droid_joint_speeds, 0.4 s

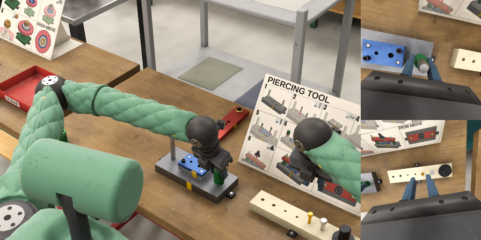R joints 98 63 -79 130 -93 95 69, 627 -274 181, 30 -1 -95, -5 -100 0, 26. L joints 94 36 -89 125 -105 86 79, 652 21 74, 34 -6 -94, -18 -98 0, 31. Torso joints 542. Camera -406 -551 1149, 67 45 -59, 52 -85 -4

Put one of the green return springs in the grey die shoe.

[0.00, 0.00, 0.00, 0.00, 0.00, 0.00, 0.00, 0.76, -0.01, 0.00, -0.01, 0.00, -0.01, 0.00, 0.00, 0.83, 0.000]
